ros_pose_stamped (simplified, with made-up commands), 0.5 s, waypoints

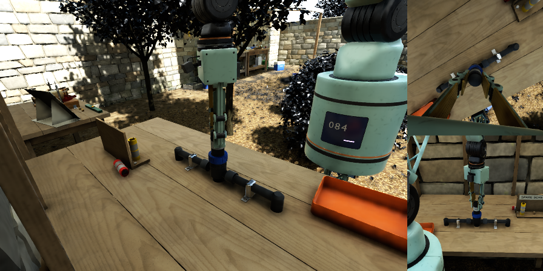R 529 -244 155, 0 0 -100, -62 -79 0, 40. Camera 944 116 411, -64 -65 -42, -69 72 -5
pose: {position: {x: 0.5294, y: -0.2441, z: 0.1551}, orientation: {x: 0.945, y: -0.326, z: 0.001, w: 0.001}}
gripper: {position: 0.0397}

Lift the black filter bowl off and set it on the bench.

pose: {position: {x: 0.5292, y: -0.2441, z: 0.1887}, orientation: {x: 0.945, y: -0.327, z: -0.001, w: 0.000}}
gripper: {position: 0.0307}
